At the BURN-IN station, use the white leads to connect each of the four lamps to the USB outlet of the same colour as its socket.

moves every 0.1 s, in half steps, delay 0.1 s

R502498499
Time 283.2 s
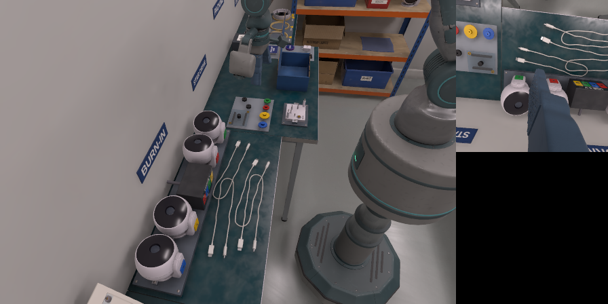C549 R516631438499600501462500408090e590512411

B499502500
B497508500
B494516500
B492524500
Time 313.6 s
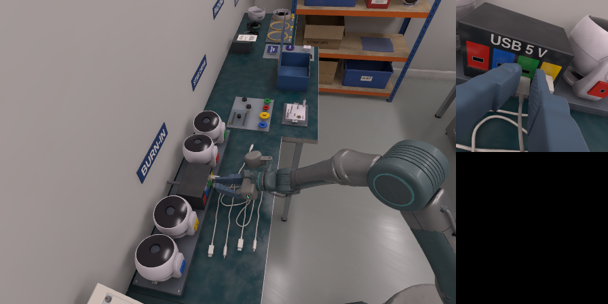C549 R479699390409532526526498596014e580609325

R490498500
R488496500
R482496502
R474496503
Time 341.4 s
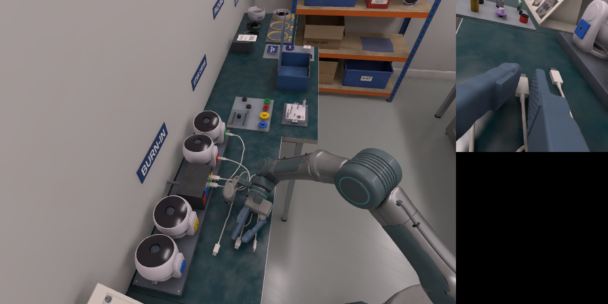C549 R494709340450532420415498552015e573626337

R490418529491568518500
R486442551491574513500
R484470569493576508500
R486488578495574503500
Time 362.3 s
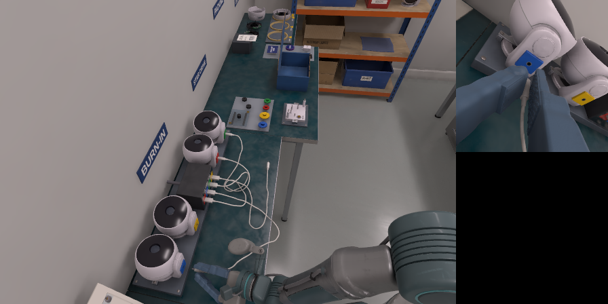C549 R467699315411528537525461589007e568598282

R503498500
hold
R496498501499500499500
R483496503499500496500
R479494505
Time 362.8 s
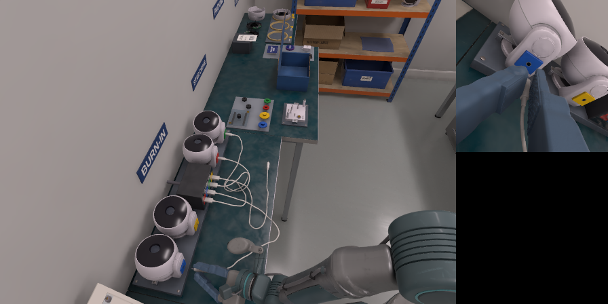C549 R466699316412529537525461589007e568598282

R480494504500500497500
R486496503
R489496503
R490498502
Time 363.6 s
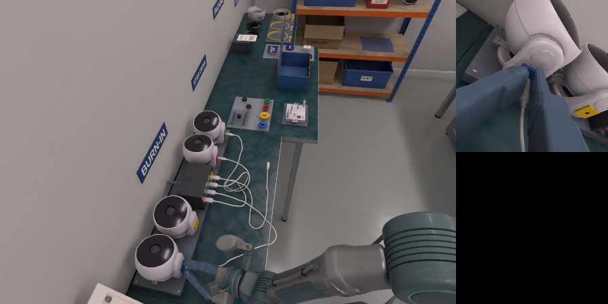C549 R459699317413531537524461589007e566600283

R478496504
R476496503
hold
R490504504
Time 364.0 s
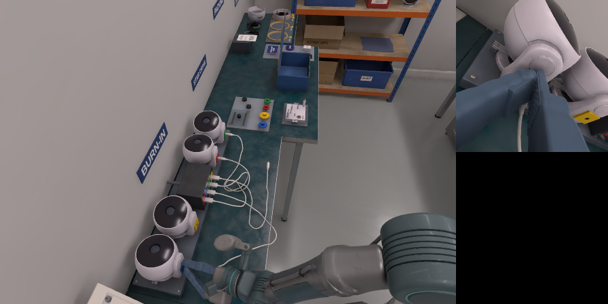C549 R458698317412529537524461589000e565601283

R496504501
R497504503
hold
R503498500500500500500
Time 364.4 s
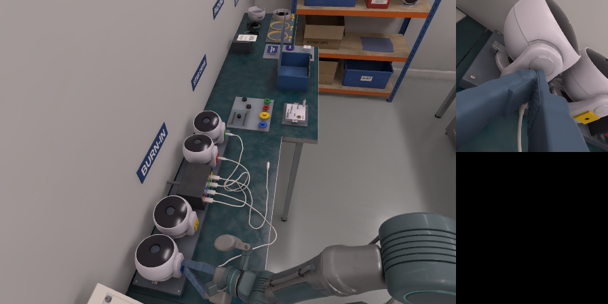C549 R458698317411528537524461589000e564601283

hold
hold
hold
hold
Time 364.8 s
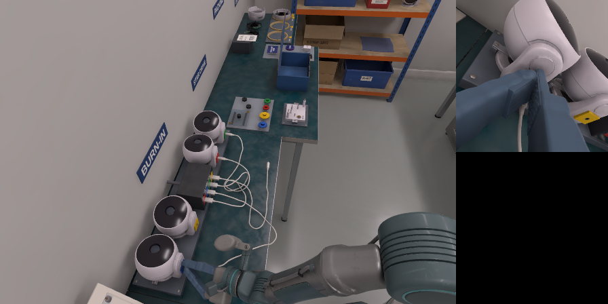C549 R458698317411528537524461589000e565600283

R501496499500500500512
hold
hold
R501498501
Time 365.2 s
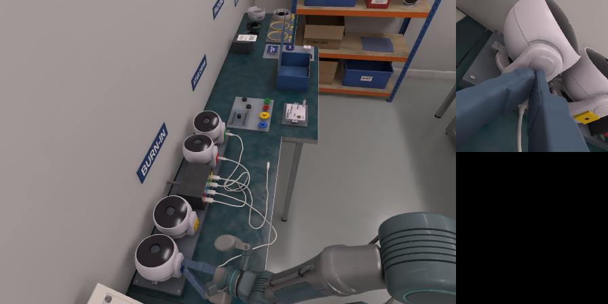C549 R458698317411528537524461589009e565600283

hold
R508498500
R514496500499500499500
R516498501
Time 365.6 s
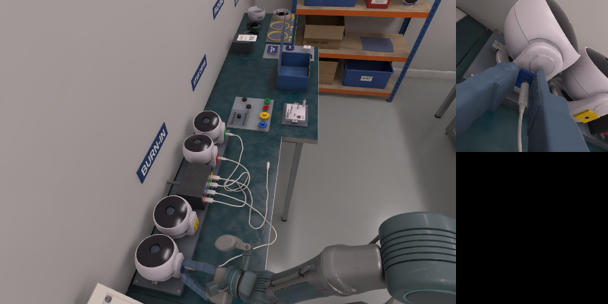C549 R459698317411528537524461589018e565600283

R509502503
R503506503
R502506504
hold
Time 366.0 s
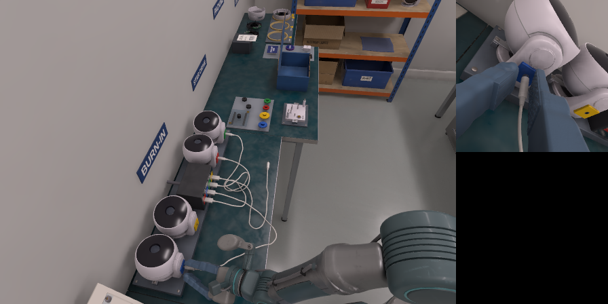C549 R460699318412529536524461589018e565600283

hold
hold
R503498500502496513500
R501500499505490524500
R501502499503492519500
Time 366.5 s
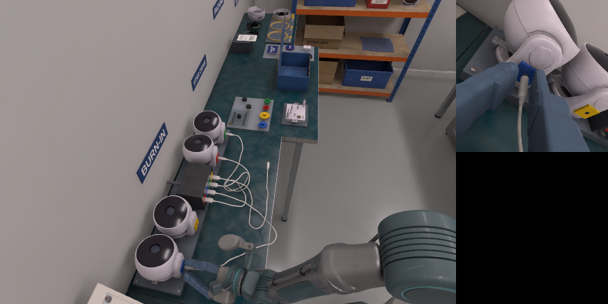C549 R460700318410526536524461589018e564601284

hold
hold
hold
R500498500500500500482
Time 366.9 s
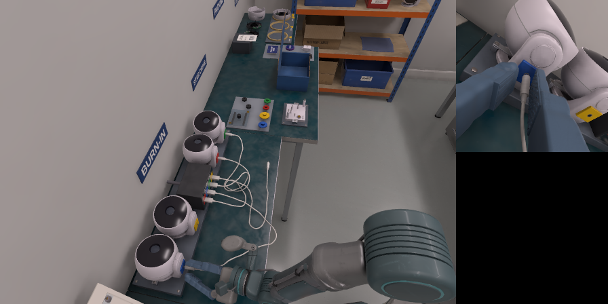C549 R460700318407518533524462589018e561604286

hold
hold
hold
hold
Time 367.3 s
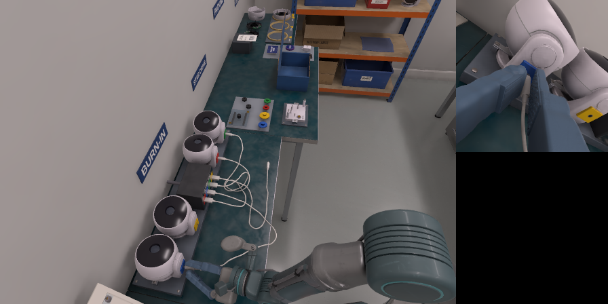C549 R460700318407518533524462589009e561604286

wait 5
R505496501
hold
hold
R503494501500506488500
R500494500497512479500
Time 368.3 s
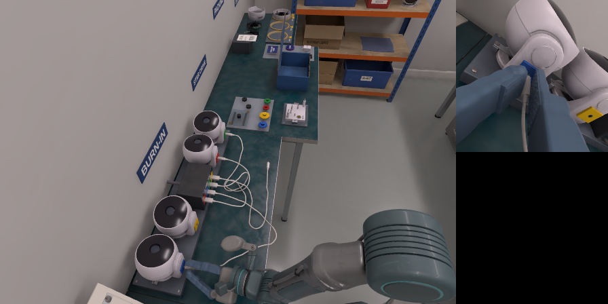C549 R460700318407518533524462589008e561604286

R494492499496510484500
R489494502
R482496505
R478496507
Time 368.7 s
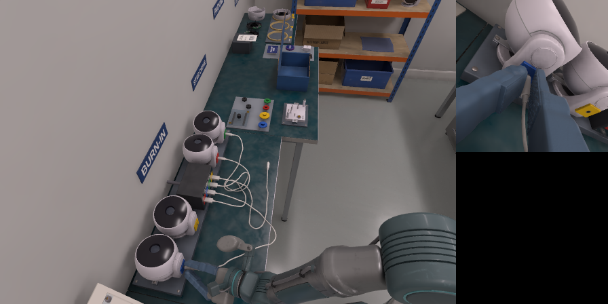C549 R460700318412530538525461589008e565600283

R482496505
R486494504
R493494502
R499494501
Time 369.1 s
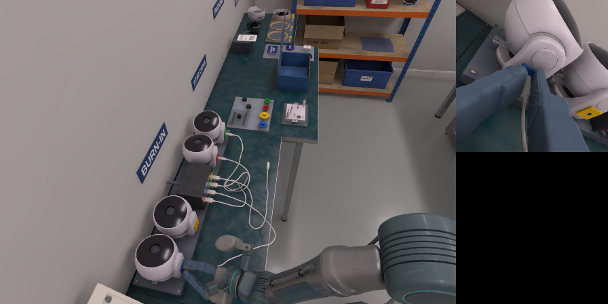C549 R459700318412530538525461589008e564601283

R503494500
R507494498
hold
hold
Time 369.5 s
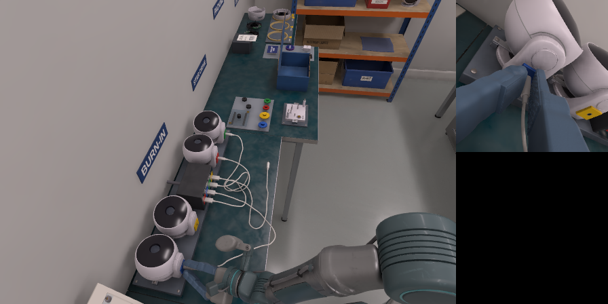C549 R459700318412529538525461589008e564601283

R503496500
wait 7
R503498500500500500510
R503498500500500500508
hold
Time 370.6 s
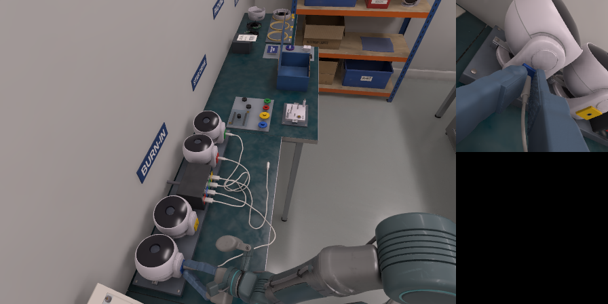C549 R459700318412529538525461589008e564601283

hold
hold
R508482494500500503500
R519456488500500506500
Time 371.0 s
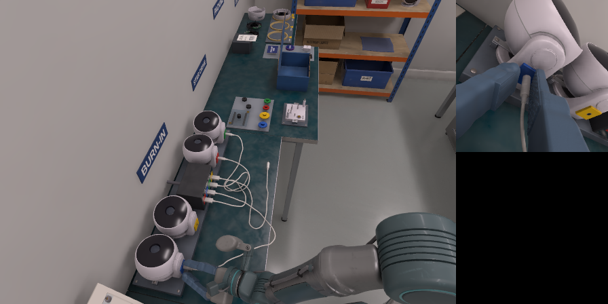C549 R459700318412529538525461589016e564601283

R538448515500510506500
R556462562497524506514
R565480597496534504500
R568492608496540505500
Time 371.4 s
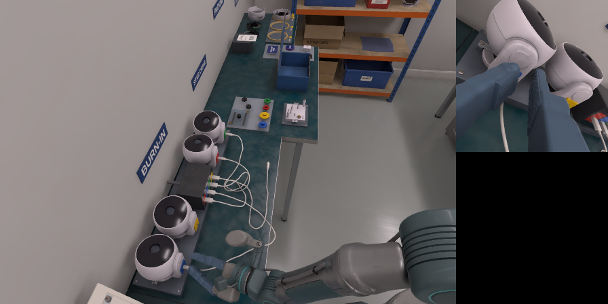C549 R466692322414525545534463586016e571596282

R568494609498544506500
R568498610496548507500
R568498609496550507500
R568498608497552507500
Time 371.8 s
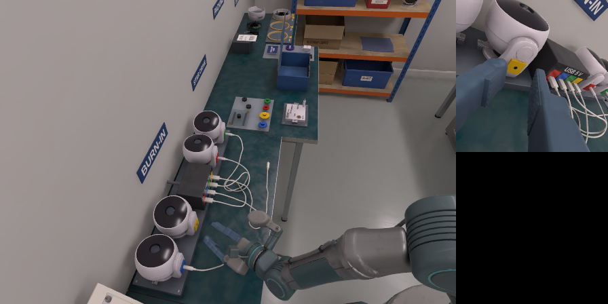C549 R481691346431524568560468573030e573595287

R569498604497554510500
R570498605498554510500
R570498604497556512500
R571498604496556514500
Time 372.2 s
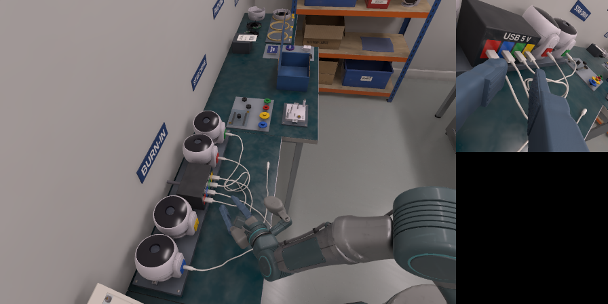C549 R495691369460523589585474545030e571598292

R570498601496556515500
R572498600497556516500
R571498600496556518500
R570498600496554520500
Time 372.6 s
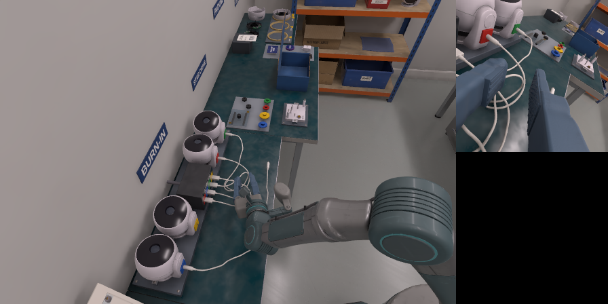C549 R510691391496523597599485508030e567604300

R568502599498552521500
R568510598498548520500
R553530577496538514500
R535552546493526506500
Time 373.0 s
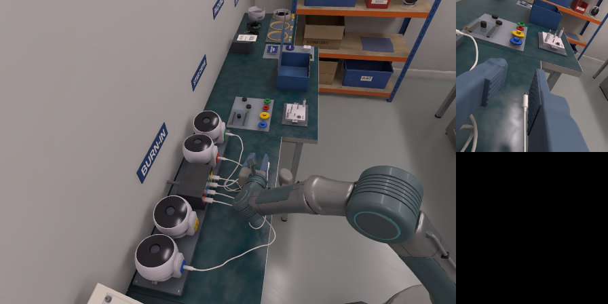C549 R525692413529528591595500470030e565612313

R516558519494514501500
R507544505497506499500
R504522500499502498500
hold
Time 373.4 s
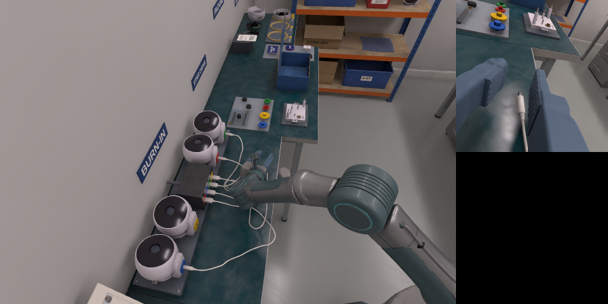C549 R530703420540533585590500457030e561621320

R501498497
hold
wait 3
R498496496
hold
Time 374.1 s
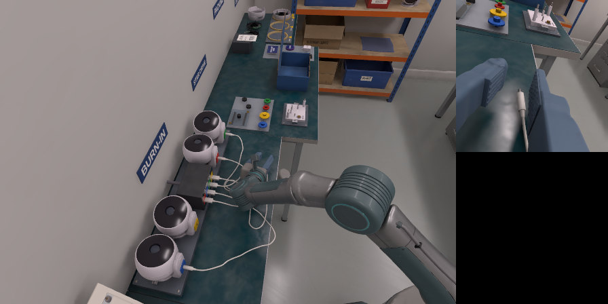C549 R530704420541533585590500457030e561622321

hold
hold
R504504500501486502487
R505510502501470502500
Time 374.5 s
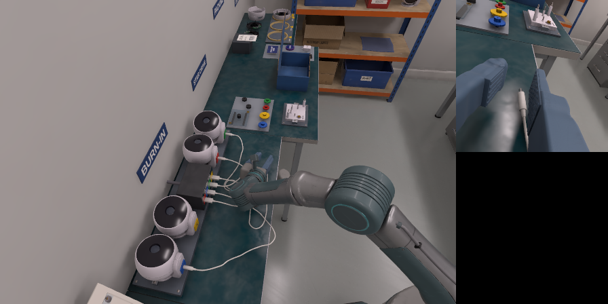C549 R530705420540533586591500458030e561622321

R508512503500464500500
R505514502500468500500
R504520499500480500500
R501522496
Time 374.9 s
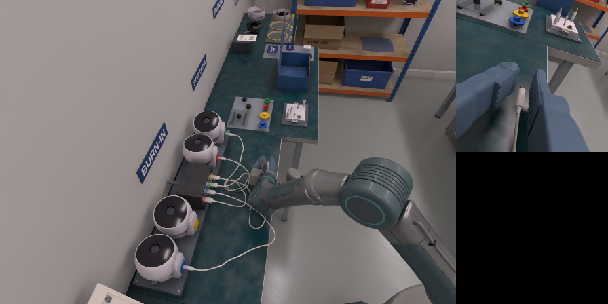C549 R531708421518532593598500481017e566616321

R502520498
R502512498
R502506498
R502506498
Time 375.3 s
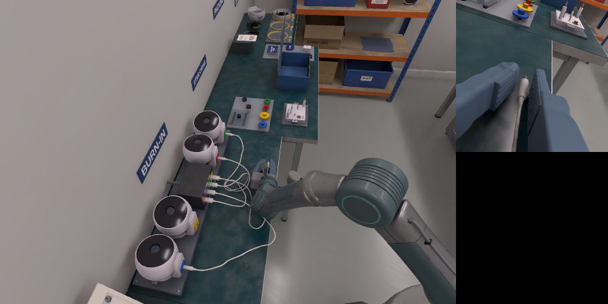C549 R531712421517532593598500482017e566618322

hold
R502500498500500500483
hold
hold
hold
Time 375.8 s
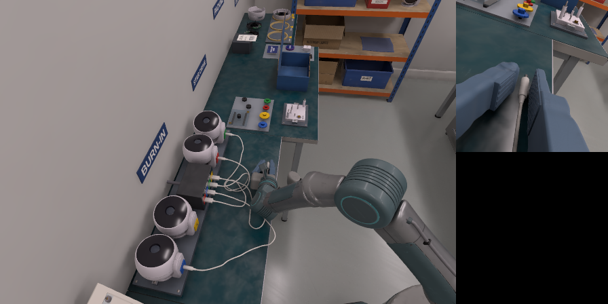C549 R531713421517532593598500482015e565619322

hold
hold
hold
hold
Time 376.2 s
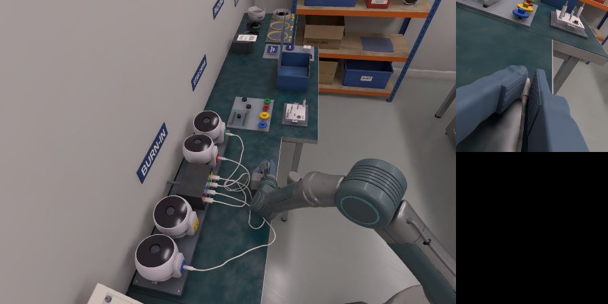C549 R531713421517532593598500482008e565619322

R502476498500500502500
R500448498503498506500
R498412498509492502500
R494396491514482496500
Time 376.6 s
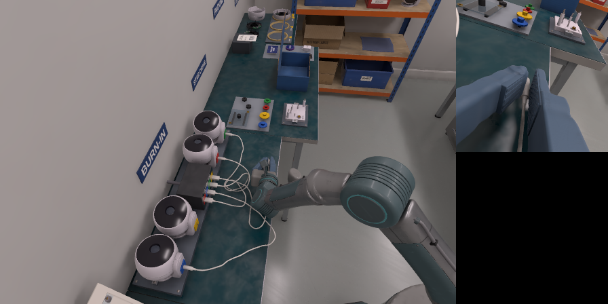C549 R530706421515531594599502484007e567616321

R475416461513470488500
R453450432510462480500
R439476414509456474500
R436490408510452474500
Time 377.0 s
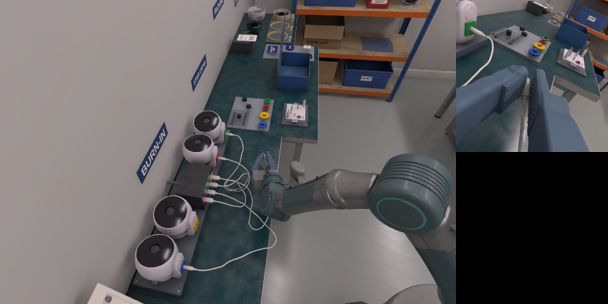C549 R523691411495522597599492507007e574604312

R437496406509450475500
R437500405508448474500
R439498406509448476500
R438498405510448480500
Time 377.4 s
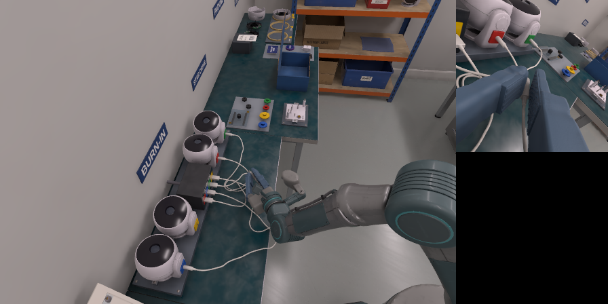C549 R509691391463520591586471541007e576599304

R437498405510450481500
R438498404513450483500
R439498402512450485500
R438500403511452488500
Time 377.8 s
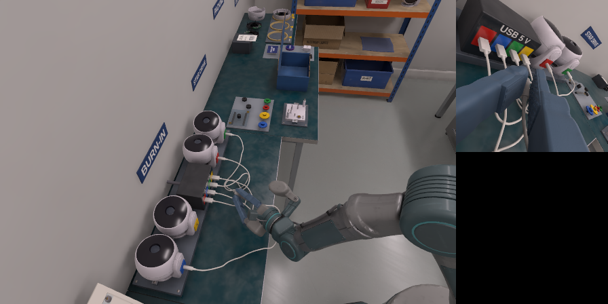C549 R496691370435520574561455565007e578596299

R436502401511454490500
R436506406512456491500
R440520432508466494500
R447534464505476493500
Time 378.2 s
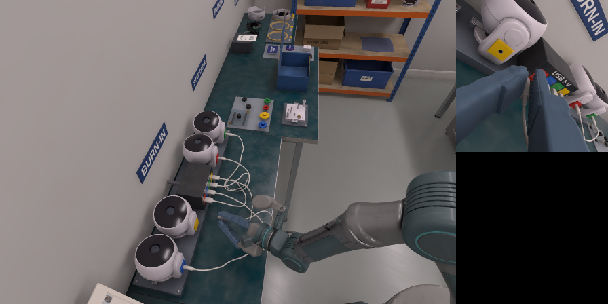C549 R482692350417520551534446577007e576596296

R462536487502486496500
R477524500500494497500
R491510502
hold
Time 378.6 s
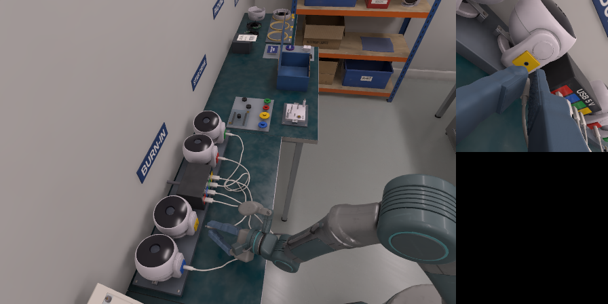C549 R474699348413522544526444578007e570601299

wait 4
R501498502
hold
hold
hold
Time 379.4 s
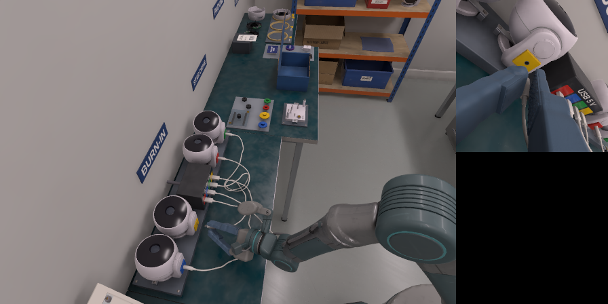C549 R474699348413522544526444579007e570601299

R490496500
R480496503499498498500
R477498502
R482498503
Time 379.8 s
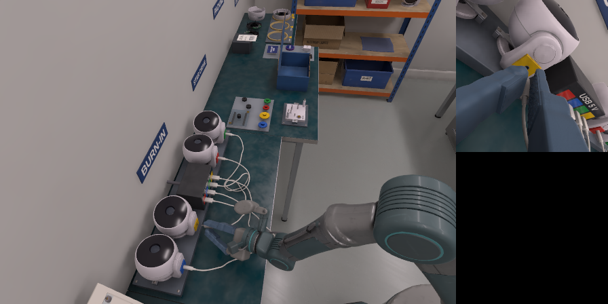C549 R471699349413523544525444579007e569602299

R487498502
R488498501
R490496500
R488496501
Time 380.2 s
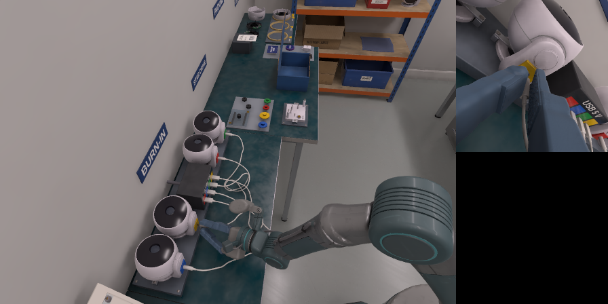C549 R468699349413523544525444579007e568603299

R487496502
R482496503
R482498503
R481498505
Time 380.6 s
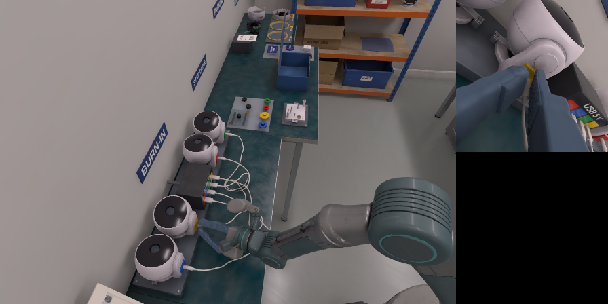C549 R467699350413524544525444579007e567603299

hold
hold
R494496502
R497496500
R502496499
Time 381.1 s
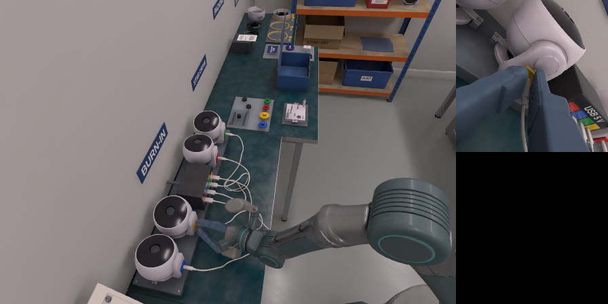C549 R466699350413524544524444579007e567604299

R504496499
hold
hold
hold
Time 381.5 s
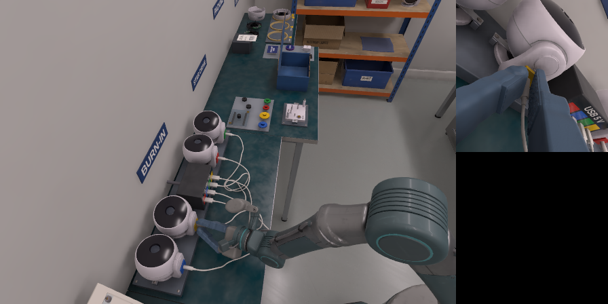C549 R466699350413523543524444579007e567604300

R504496499500500500510
R504496499500500500509
hold
R503498498
R502496496
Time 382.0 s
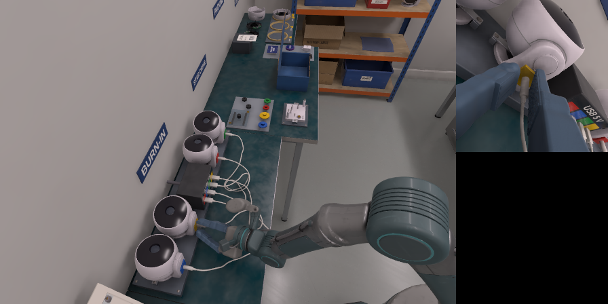C549 R466699350413523543524444579016e567603300

R506482488501500502500
R512466476
R523454461501508504500
R532452452498518504540
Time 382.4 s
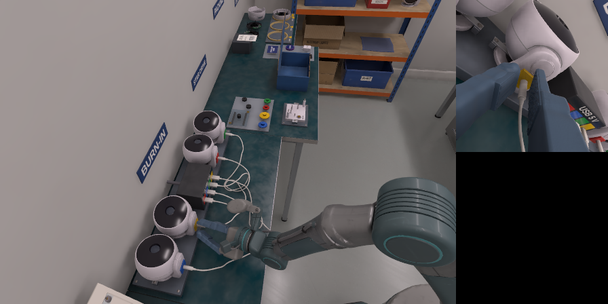C549 R467696347413522543525444579016e569601297

R539462449495526504540
R542474451496528501540
R542480454494528500540
R542480454494530500525
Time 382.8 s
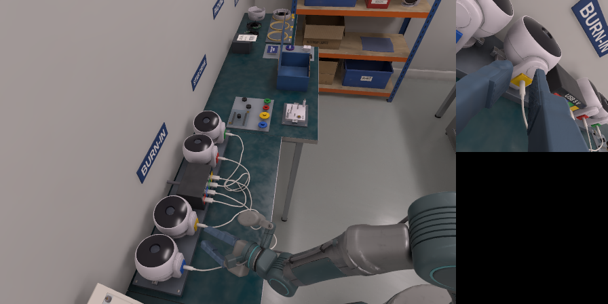C549 R475688337421522557539446575035e575594285

R543480453493530499500
R546480449491526498500
R546480451491522499500
R542480452494516499500
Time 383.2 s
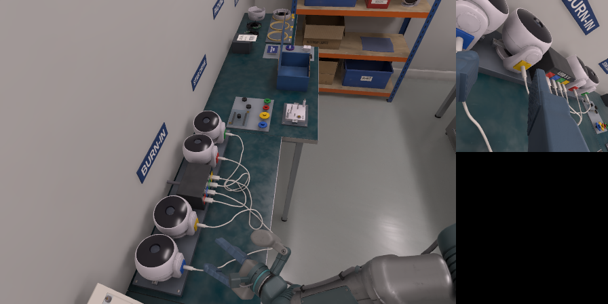C549 R485684326434526571554450568060e580589275

R531484462496506500500
R522488474498500499500
R511494489
R503496497500498500500
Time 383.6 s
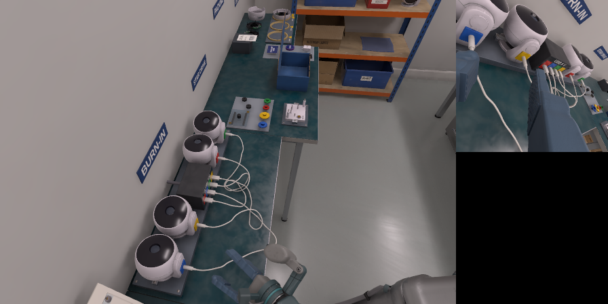C549 R492681318439528574558452566060e586586270

hold
hold
hold
hold
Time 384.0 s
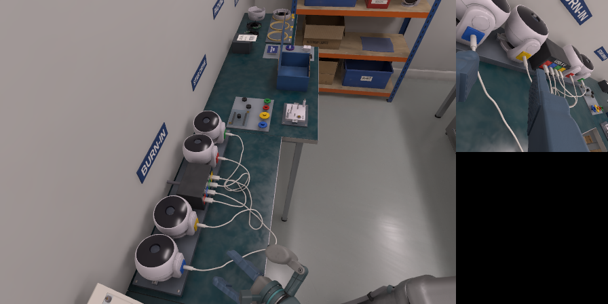C549 R492681318438528573557452567060e587586270

hold
hold
hold
hold
